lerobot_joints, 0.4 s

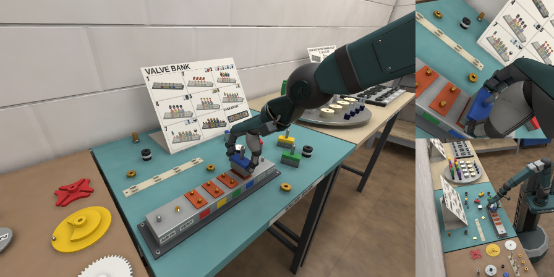R joints 82 5 118 20 7, 147 -491 73, 7 0 -100, 4 -100 0, 46, tips 15 15 125, 21 76 125, 4 77 125. Torso joints 472. Base. Camera 438 -197 360, -48 -74 -47, -83 55 -2
{"j1.pos": 82.1, "j2.pos": 4.5, "j3.pos": 118.4, "j4.pos": 19.6, "j5.pos": 6.8, "grip.pos": 48, "thumb_x.pos": 15.4, "thumb_y.pos": 15.1, "thumb_z.pos": 124.5, "index_x.pos": 20.9, "index_y.pos": 75.7, "index_z.pos": 125.3, "middle_x.pos": 4.0, "middle_y.pos": 76.6, "middle_z.pos": 125.0, "t1.pos": 472.0, "forward.pos": 0.0, "left.pos": 0.0, "turn_left.pos": 0.0}

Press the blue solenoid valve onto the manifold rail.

{"j1.pos": 82.2, "j2.pos": 5.8, "j3.pos": 119.5, "j4.pos": 17.5, "j5.pos": 6.7, "grip.pos": 32, "thumb_x.pos": 17.4, "thumb_y.pos": 53.1, "thumb_z.pos": 112.5, "index_x.pos": 20.4, "index_y.pos": 51.5, "index_z.pos": 119.2, "middle_x.pos": 5.0, "middle_y.pos": 62.7, "middle_z.pos": 121.0, "t1.pos": 471.8, "forward.pos": 0.1, "left.pos": 0.0, "turn_left.pos": 0.0}
